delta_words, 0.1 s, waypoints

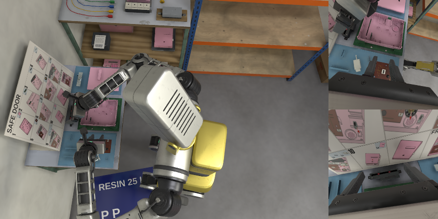R -423 1151 419, -68 73 1, 1 0 100, 110. L -273 1128 281, 2 80 60, 100 0 -3, 34. Base. Camera 1204, 3 94 35, 100 -3 0

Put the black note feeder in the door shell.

R left 1 down 4 near 4 tipaway 0 L right 13 down 1 near 23 tipaway 0 B500500501
